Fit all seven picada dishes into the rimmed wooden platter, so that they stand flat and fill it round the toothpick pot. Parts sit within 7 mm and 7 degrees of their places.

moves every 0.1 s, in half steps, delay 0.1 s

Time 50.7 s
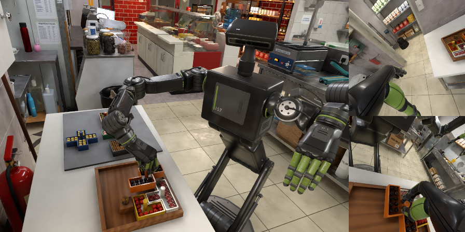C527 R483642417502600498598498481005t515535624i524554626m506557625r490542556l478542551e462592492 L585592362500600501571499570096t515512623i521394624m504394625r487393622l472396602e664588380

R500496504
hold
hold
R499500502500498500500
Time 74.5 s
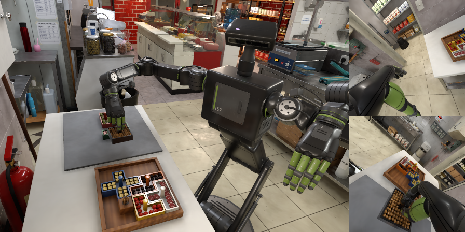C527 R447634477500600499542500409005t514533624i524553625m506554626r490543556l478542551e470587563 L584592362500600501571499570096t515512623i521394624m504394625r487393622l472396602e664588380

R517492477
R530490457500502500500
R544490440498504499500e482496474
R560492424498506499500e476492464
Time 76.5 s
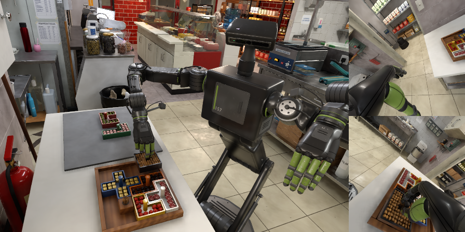C527 R482643442502600496533496406005t514533624i524553625m506554626r490543556l478542551e460589539 L584592362500600501571499570096t515512623i521394624m504394625r487393622l472396602e663589380

hold
R501496503
hold
Rt502512496
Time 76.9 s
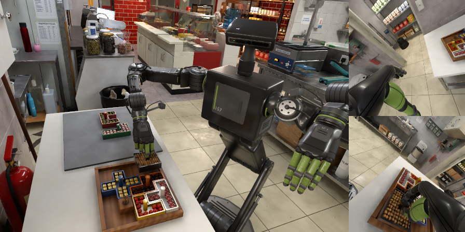C527 R481643442502600496533496406005t514533624i524553625m506554626r490543556l478542551e460589539 L584592362500600501571499570096t515512623i521394624m504394625r487393622l472396602e663589380

hold
R500500500499502502500
R498504499499504502500
R499506502500504500500
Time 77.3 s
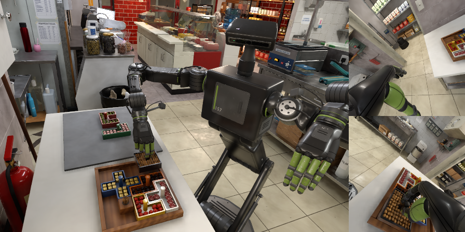C527 R481643442501600496532496405005t514534624i524553625m506554626r490543556l478542551e460589539 L584592362500600501571499570096t515512623i521394624m504394625r487393622l472396602e663589380

R501506503
R501506503
R501504503
R500504500
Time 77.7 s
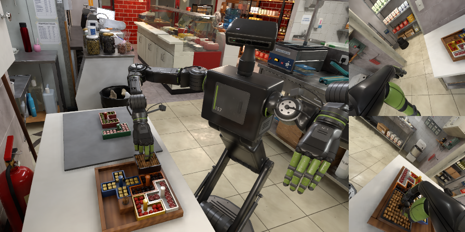C527 R481645441501600496531496405005t514534624i524554625m506554626r490543556l478542551e460590539 L584592362500600501571499570096t515512623i521394624m504394625r487393622l472396602e663589380

R500504496
R500504496500502500500
R500504496
R499506497
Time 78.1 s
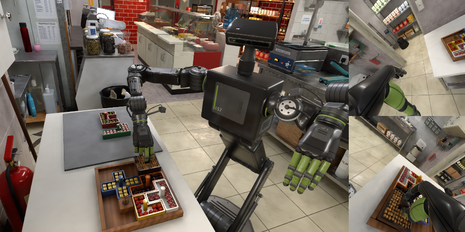C527 R481646441501600496530496405005t514534624i524554625m506554626r490543556l478542551e460590538 L584592362500600501571499570096t515512623i521394624m504394625r487393622l472396602e663589380

R500508500
R503508504
R503506506e500496500
R503506506
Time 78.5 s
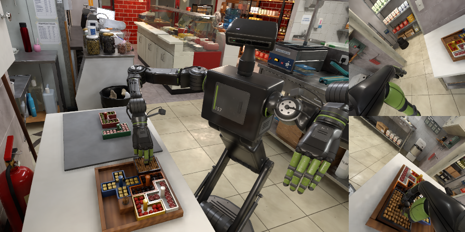C527 R481649440501600496530496405005t514534624i524554625m506554626r490543556l478542551e460591538 L584592362500600501571499570096t515512623i521394624m504394625r487393622l472396602e663589380

R502506505
R503506504
R503506504
R501506503
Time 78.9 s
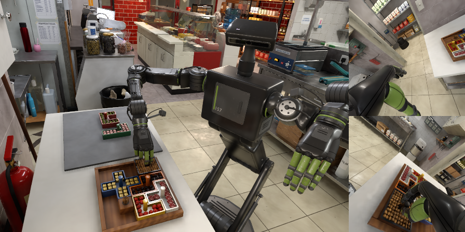C527 R481651441501600496530496405005t514534624i524554625m506554626r490543556l478542551e460591538 L584592362500600501571499570096t515512623i521394624m504394625r487393622l472396602e664588380

R501504503
hold
R501496503
hold
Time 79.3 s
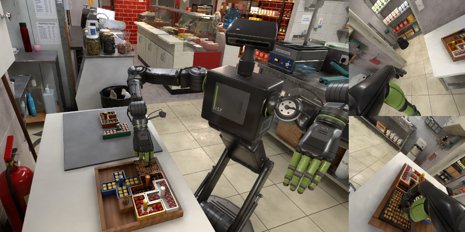C527 R481652441501600496530496405005t514534624i524553625m505554626r490543556l478542551e460592538 L584592362500600501571499570096t515512623i521394624m504394625r487393622l472396602e664588380

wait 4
R502498501t501508497i498495498m500496498
Rt500502499i499499499m500499499
Rt500499500i500501500m500501500
Rt500497500i501504500m500504500
Rt500495500i501507500m500507500
Rt501489500i500515500m500514499r500498503l500499501
Rt501494500i499512500m500512500r500498506l501498505
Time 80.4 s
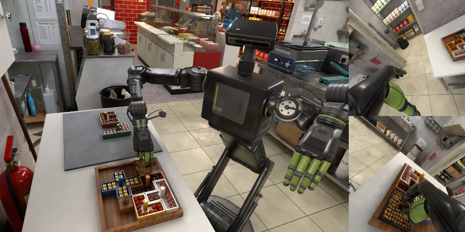C527 R481652441501600496530496405013t514530624i525557625m505558625r490543556l478542551e460592538 L584592362500600501571499570096t515512623i521394624m504394625r487393622l472396602e664588380

Rt501498500m501507500r500499504l500499504
Rr500500503l500499503
Rr500500502l501498503
R501494503
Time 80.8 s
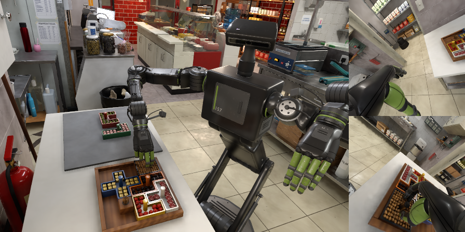C527 R481652441501600496530496405030t515524624i524569625m506569625r490541561l478540555e460592538 L585592362500600501571499570096t515512623i521394624m504394625r487393622l472396602e664588380

R501472503r500500502l501499502
R493450505r500500502l500500501
R457442520500498500500r500500502l500501501
R422446539r500500502
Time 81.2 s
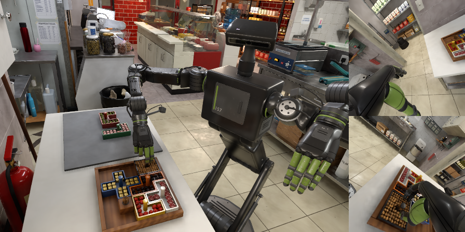C527 R480645441501600496530496405029t515525624i524569625m506569625r490540564l479538558e460590539 L585592362500600501571499570096t515512623i521394624m504394625r487393622l472396602e664588380

R397466560500498500500l500501501
R390486572502496501500
R393498583
R400500591502496501500l501500501
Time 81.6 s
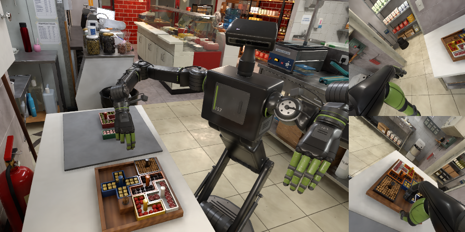C527 R458639454501600497532497405029t515525624i524569625m506569625r490540566l478539559e463588549 L584592362500600501571499570096t515512623i521394624m504394625r487393622l472396602e664588380

R415500604502496501500
R430498615502496501500
R443498621502496501500
R452498624502496501500
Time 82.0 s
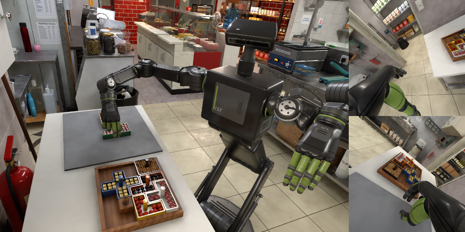C527 R441639477501600497535497406029t515525624i524569625m506569625r490540566l479539560e469588560 L584592362500600501571499570096t515512623i521394624m504394625r487393622l472396602e664588380

R461500629502496501500
R467500630502496501500
R470502630502496501500
R465502627503496499500
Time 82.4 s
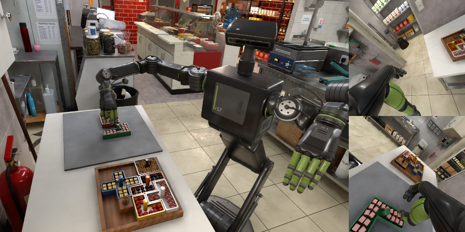C527 R433639505500600498537498407029t515525624i524569625m506569625r490540566l479539560e477586572 L584592362500600501571499570096t515512623i521394624m504394625r487393622l472396602e664588380

R448504620503496499500
R435506610502496501500
R434506596502496501500
R442506580504496502500
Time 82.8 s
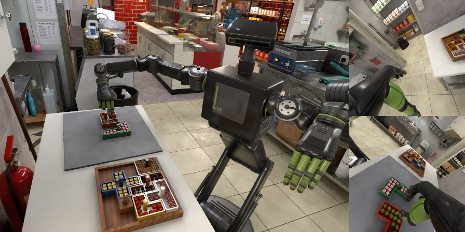C527 R421641530500600498540498408029t515525624i524569625m506569625r490540566l479539560e478586574 L585592362500600501571499570096t515512623i521394624m504394625r487393622l472396602e664588380

R459504553
R476502530503498499500e479502472
R492500511e490498485 Le501500498
R497498501e496496495
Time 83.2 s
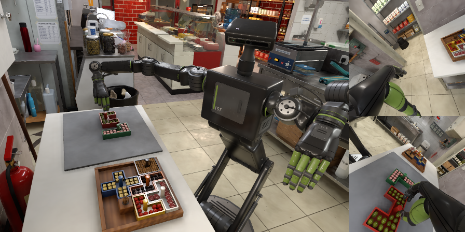C527 R414642541501600499541499409029t515525624i524569625m506569625r490540566l479539560e473588567 L584592363500600501571499570096t515512623i521394624m504394625r487393622l472396602e663589380

hold
hold
hold
hold
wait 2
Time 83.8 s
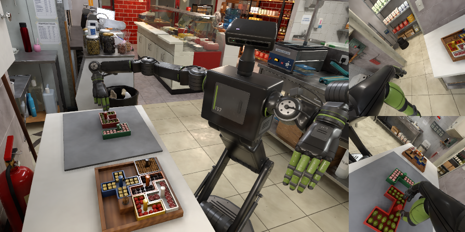C527 R414642541500600499541499409029t515525624i524569625m506569625r490540566l479539560e472587566 L584592362500600501571499570096t515512623i521394624m504394625r487393622l472396602e664588380

R502498496
hold
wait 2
R500512500
R499526502
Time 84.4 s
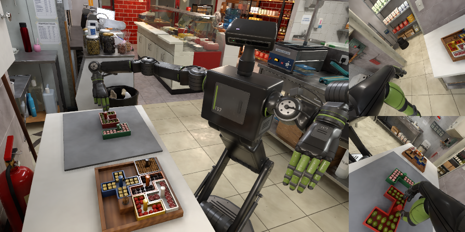C527 R414642541500600499541499409029t515525624i524569625m506569625r490540566l479539560e472587566 L584592362500600501571499570096t515512623i521394624m504394625r487393622l472396602e664588380

R500536500
R500538500
R503534499
R502522501
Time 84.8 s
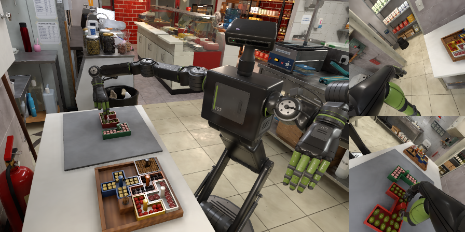C527 R413649541501600499541499409029t515525624i524569625m506569625r490540566l479539560e471589564 L584592362500600501571499570096t515512623i521394624m504394625r487393622l472396602e664588380

R502510501
hold
hold
Rt500504500i500497500m500495500
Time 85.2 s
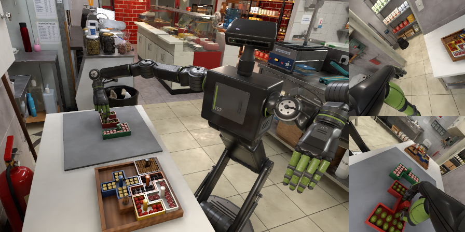C527 R413652541501600499542499409029t515525624i524569625m506569625r490540566l479539560e471590564 L584592362500600501571499570096t515512623i521394624m504394625r487393622l472396602e664588380

hold
Rt500504500i500497500m500495500
Rt500503500i500496500m500495500
Rt500503500m500495500
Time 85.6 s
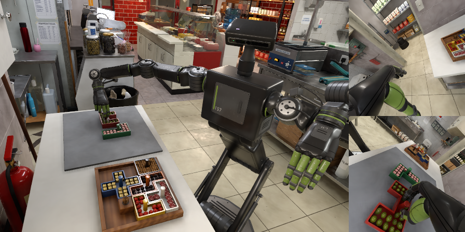C527 R413652541500600499542499409021t515529624i524566625m506564625r490540566l479539560e471590564 L584592362500600501571499570096t515512623i521394624m504394625r487393622l472396602e664588380

Rt500503500i500496500m500495500
Rt500503500i500496500m500495500
Rt500503500i500496500m500495500
Rt500503500i500496500m500495500
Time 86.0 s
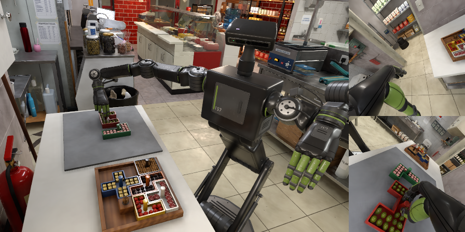C527 R413652541500600499541499409012t515532624i524561625m506557625r490540566l479539560e471590564 L584592362500600501571499570096t515512623i521394624m504394625r487393622l472396602e664588380

Rt500502500i500496500m500499500
Rt499499500i500496500
Ri500496500
Rt500503499i499500500m500498499
